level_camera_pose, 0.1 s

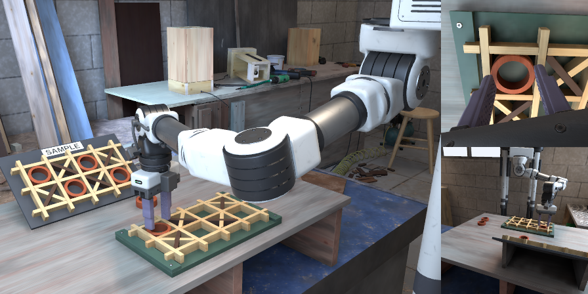R -135 464 914, 0 100 0, 52 0 86, 46. Base. Camera 515, 0 31 95, 100 -1 0
R466616478500600500552500586046 B500500500

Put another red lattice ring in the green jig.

R463612489500600500552500586068
